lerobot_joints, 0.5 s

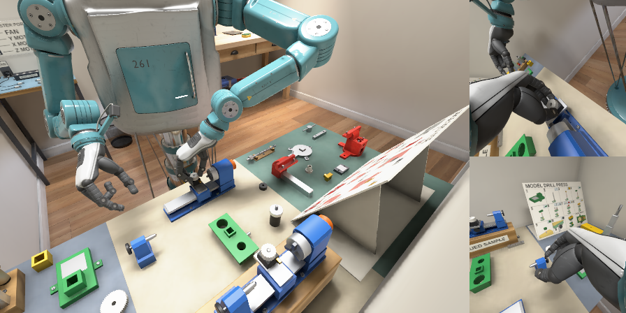R joints 2 20 -24 130 -1 -70 78, 439 -122 142, 32 56 -76, 87 -50 0, 20, tips 16 23 125, 15 72 125, 7 44 74. L joints 80 36 -112 116 58 -32 10, 341 39 80, 0 0 -100, -16 99 0, 15, tips 15 -33 123, 24 -64 125, 6 -63 125. Torso joints 365. Base. Camera 833 23 503, -77 21 -61, 29 96 -3
{"right_j1.pos": 2.2, "right_j2.pos": 19.6, "right_j3.pos": -24.0, "right_j4.pos": 130.0, "right_j5.pos": -1.4, "right_j6.pos": -69.6, "right_j7.pos": 77.6, "right_grip.pos": 21, "right_thumb_x.pos": 15.5, "right_thumb_y.pos": 22.8, "right_thumb_z.pos": 124.5, "right_index_x.pos": 15.2, "right_index_y.pos": 72.0, "right_index_z.pos": 125.1, "right_middle_x.pos": 6.5, "right_middle_y.pos": 43.7, "right_middle_z.pos": 73.7, "left_j1.pos": 80.2, "left_j2.pos": 36.2, "left_j3.pos": -111.9, "left_j4.pos": 115.5, "left_j5.pos": 58.5, "left_j6.pos": -32.1, "left_j7.pos": 9.9, "left_grip.pos": 16, "left_thumb_x.pos": 14.7, "left_thumb_y.pos": -33.2, "left_thumb_z.pos": 123.4, "left_index_x.pos": 24.0, "left_index_y.pos": -64.3, "left_index_z.pos": 125.4, "left_middle_x.pos": 6.2, "left_middle_y.pos": -62.9, "left_middle_z.pos": 124.7, "t1.pos": 364.7, "forward.pos": 0.0, "left.pos": 0.0, "turn_left.pos": 0.0}

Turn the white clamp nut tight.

{"right_j1.pos": 2.2, "right_j2.pos": 19.7, "right_j3.pos": -24.0, "right_j4.pos": 130.0, "right_j5.pos": -1.4, "right_j6.pos": -69.5, "right_j7.pos": 77.6, "right_grip.pos": 21, "right_thumb_x.pos": 15.8, "right_thumb_y.pos": 23.4, "right_thumb_z.pos": 124.6, "right_index_x.pos": 15.1, "right_index_y.pos": 71.8, "right_index_z.pos": 125.1, "right_middle_x.pos": 6.5, "right_middle_y.pos": 43.7, "right_middle_z.pos": 73.1, "left_j1.pos": 88.8, "left_j2.pos": 31.3, "left_j3.pos": -121.1, "left_j4.pos": 109.9, "left_j5.pos": 86.4, "left_j6.pos": -24.4, "left_j7.pos": -21.0, "left_grip.pos": 18, "left_thumb_x.pos": 15.4, "left_thumb_y.pos": -31.9, "left_thumb_z.pos": 123.5, "left_index_x.pos": 24.0, "left_index_y.pos": -65.9, "left_index_z.pos": 125.4, "left_middle_x.pos": 6.1, "left_middle_y.pos": -64.1, "left_middle_z.pos": 124.7, "t1.pos": 365.4, "forward.pos": 0.0, "left.pos": -0.1, "turn_left.pos": 0.0}
